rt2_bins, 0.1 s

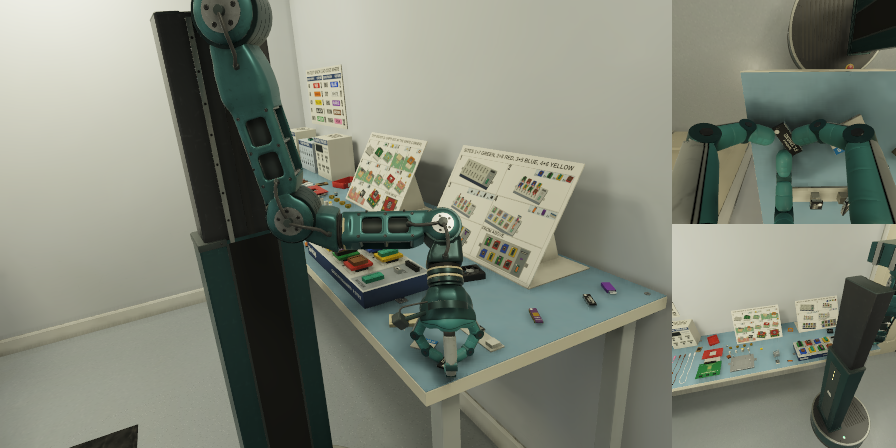R 314 217 0, -1 0 -100, -82 57 0, 22, tips 0 -20 135, 16 9 136, -17 10 136. Base. Camera 840 -207 509, -86 39 -32, 44 89 -11

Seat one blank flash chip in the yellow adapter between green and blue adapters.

0 128 128 133 128 128 128 223 128 128 128 128 128 128 128 128 128 128 128 128
